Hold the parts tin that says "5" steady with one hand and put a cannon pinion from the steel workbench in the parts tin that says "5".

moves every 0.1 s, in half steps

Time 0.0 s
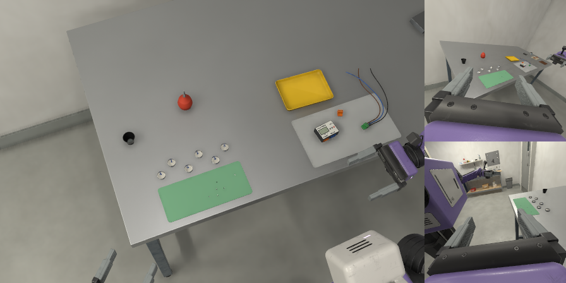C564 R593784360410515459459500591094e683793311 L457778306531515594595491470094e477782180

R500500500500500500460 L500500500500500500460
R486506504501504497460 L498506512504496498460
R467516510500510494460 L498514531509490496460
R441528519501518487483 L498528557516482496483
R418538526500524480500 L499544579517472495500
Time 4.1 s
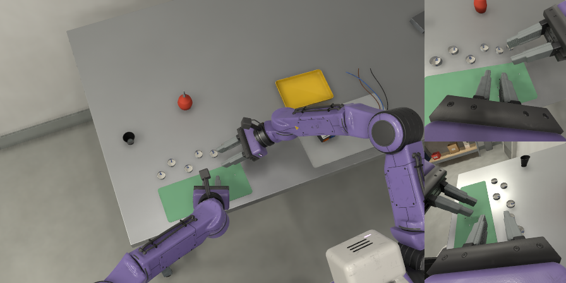C564 R505821389420554475471502596038e599734370 L499823373498568573600500502022e447756276

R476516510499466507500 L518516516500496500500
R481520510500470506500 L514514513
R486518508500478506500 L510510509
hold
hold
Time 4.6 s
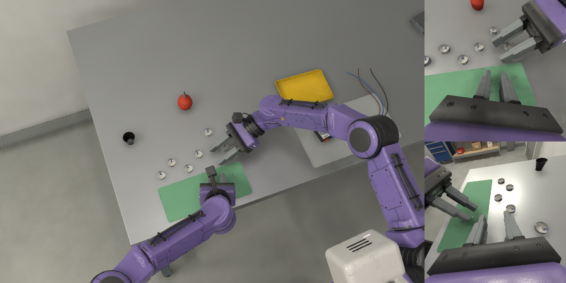C564 R501825392426550456449500586038e592746372 L502827376497568573600500505022e449758281

R499500498500500500500
hold
hold
R495496519500504500500 L500500500500494500500
R489492541500510500500 L500500500500488500500
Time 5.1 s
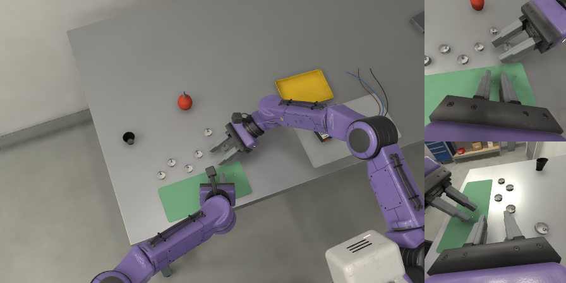C564 R500825392426550456449500586038e591747372 L502827376496568573600500506022e449758281

R482488566500516500500 L500498500500486500500
R480488582500522500500 L498498501500484500500
R478492586500522500500 L498498501500484500500
R479498578500520500500 L498500501500484500500
R484510559502516499500 L498500501500488500500
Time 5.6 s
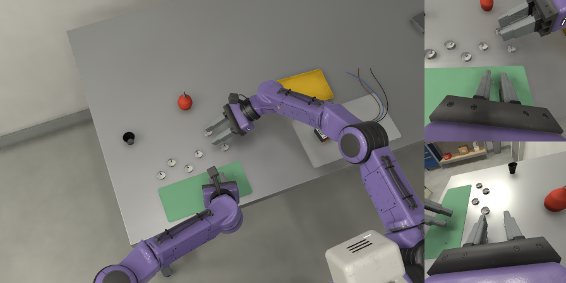C564 R496823409420550467462501592038e588755372 L502827376487568572598500518022e451758284

R489516541503512501500 L498500501500490500500
R495516519
hold
R499500503500502500500
hold
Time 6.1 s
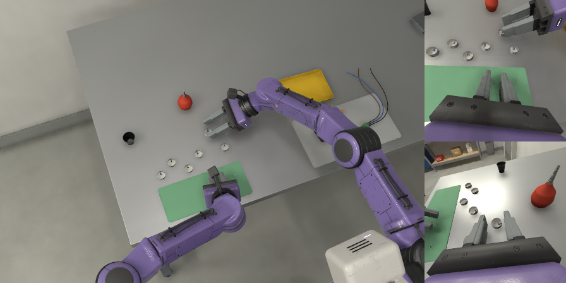C564 R494825415419550471467500594038e586760372 L502827376484568572598500522022e452758286

hold
R500508500 L499506498
R497514499 L500510500
R497518497 L500514500
R497516497 L500514500
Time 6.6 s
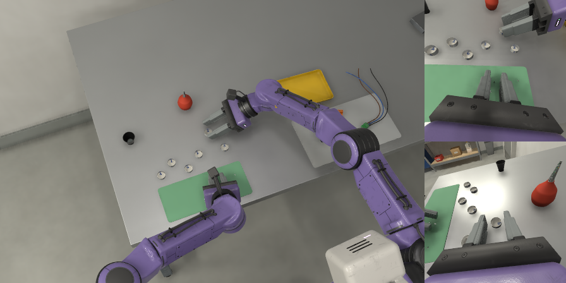C564 R494827415419551472467500594038e586762371 L502828376484568571598500522022e453759286

R497510499
L500504500
R500502500
hold
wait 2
R500502500500500500484 L500502500
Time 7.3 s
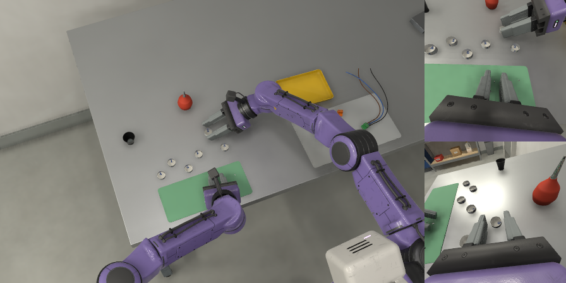C564 R494829415418550472467500595038e585763371 L502829376484568572598500522023e453759286

hold
L500500500
R498502501500500500497
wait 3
R500502500
hold
hold
L500500500500500500484
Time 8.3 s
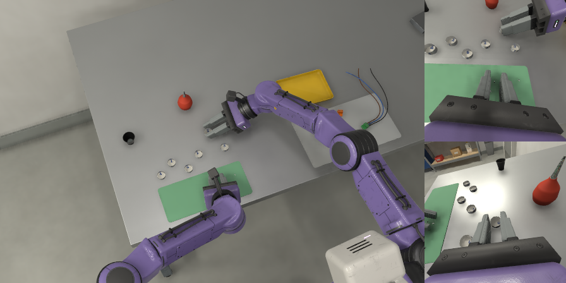C564 R494829415418550472467500594024e585764371 L502829376484568572598500522022e453759286

hold
hold
L501500502500500500497
hold
L498500501500500500504
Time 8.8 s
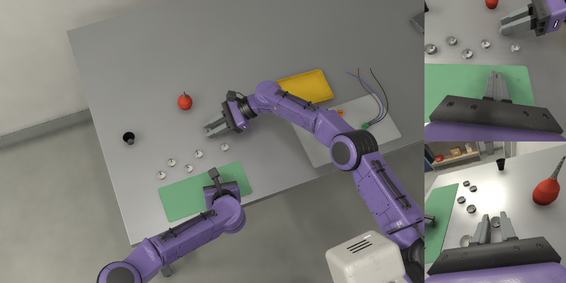C564 R494829415418550472467500594024e585763371 L502829376484568572598500522002e453759286

hold
hold
hold
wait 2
L498484505501498497500
L494468516501498493500
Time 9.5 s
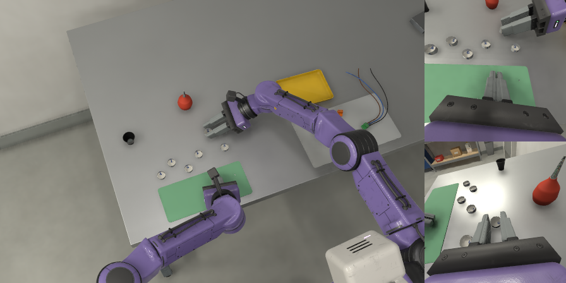C564 R494829415418550472467500594024e585763371 L502828377484568572597499522003e452759286

L486462543503498481500
L475470569505496470500
L469480587506494463500
L467484592509494459500
L468488594509494459500
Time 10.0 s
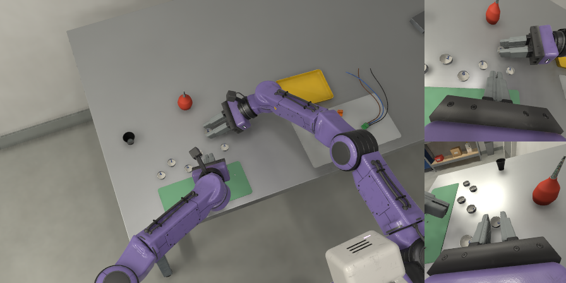C564 R494829414418550472467500594024e585763371 L496822392496568574594477526003e452762285

L468492594509494459500
L471496590508496462500
L474502583509496464500
L488512568508496468500
L501520554506496474500
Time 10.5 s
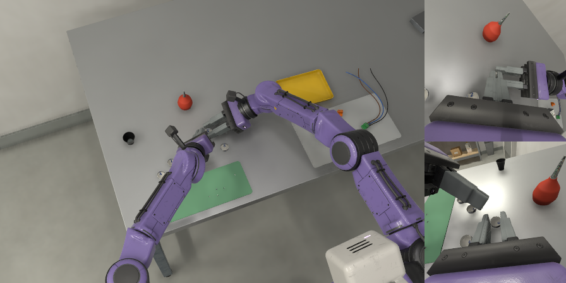C564 R494829414418550472467500594024e585763371 L490821411513562578582449527003e457770291

L511524537504498483500
L511522521503498492500
L507516510
hold
hold
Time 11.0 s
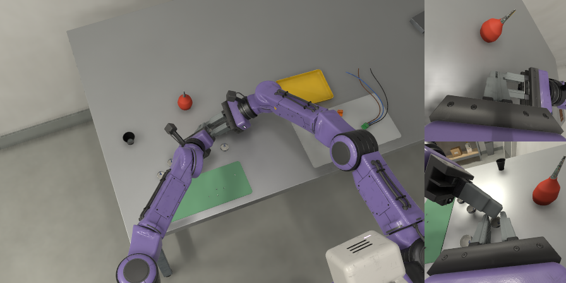C564 R494829414418550472467500594024e585763371 L492825416516559579577443527003e461775294

hold
L500500500500500500506
hold
hold
hold
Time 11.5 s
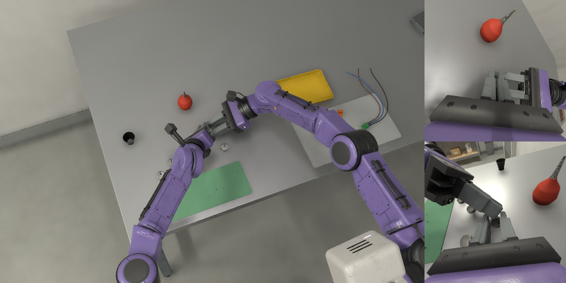C564 R494829414418550472467500594024e585763371 L492825416516559579577443527007e461775294

L493484494
L487468484
L483450466
L484442452
L487438443
